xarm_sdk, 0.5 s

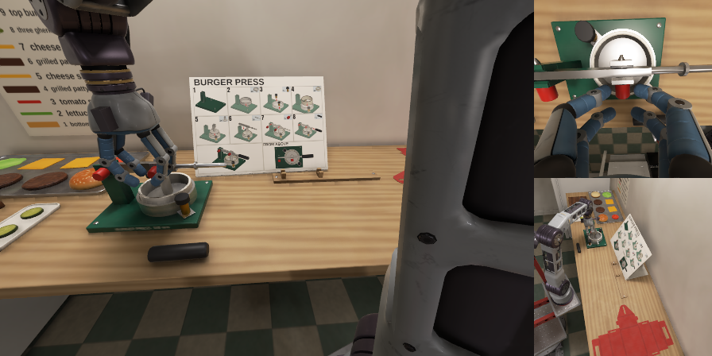R 709 263 111, 3 -1 -100, -30 -95 0, 30, tips 18 -23 146, 18 23 146, -18 19 146, -18 -19 146. Base. Head -21 31. Camera 332 158 291, 80 -31 -51, -36 -93 0
arm.set_servo_cartesian([708.8, 263.0, 110.8, -180.0, -2.1, -17.4])
arm.set_gripper_position(200)
arm.move_thumb(18.4, -23.1, 146.3)
arm.move_index(18.4, 22.6, 146.4)
arm.move_middle(-18.4, 18.9, 145.7)
arm.move_ring(-18.4, -18.8, 145.8)
base.move(0.0, 0.0, 0.0)
head.move(-20.8, 31.0)

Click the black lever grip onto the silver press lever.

arm.set_servo_cartesian([702.4, 263.2, 119.8, -180.4, -1.5, -16.4])
arm.set_gripper_position(207)
arm.move_thumb(18.4, -23.9, 146.2)
arm.move_index(18.4, 24.2, 146.7)
arm.move_middle(-18.4, 24.5, 146.3)
arm.move_ring(-18.4, -24.2, 146.3)
